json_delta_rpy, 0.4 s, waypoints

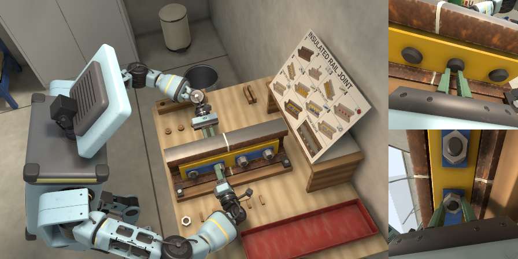R 566 -66 101, -2 100 0, 26 1 -97, 35. L 568 78 97, 3 -91 -42, -100 -4 1, 16. Base. Camera 458 -764 1316, 4 61 -79, 97 -21 -12

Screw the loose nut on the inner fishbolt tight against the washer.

{"right": {"position": {"x": -0.4, "y": 0.1, "z": -0.2}, "rotation": {"roll": -0.2, "pitch": 10.8, "yaw": -0.1}, "grip": 0.25}, "left": {"position": {"x": -0.3, "y": -6.5, "z": 0.2}, "rotation": {"roll": -0.2, "pitch": 0.0, "yaw": -0.1}, "grip": 0.14}, "base": {"forward": -0.1, "left": 0.0, "turn_left": 0.0}}
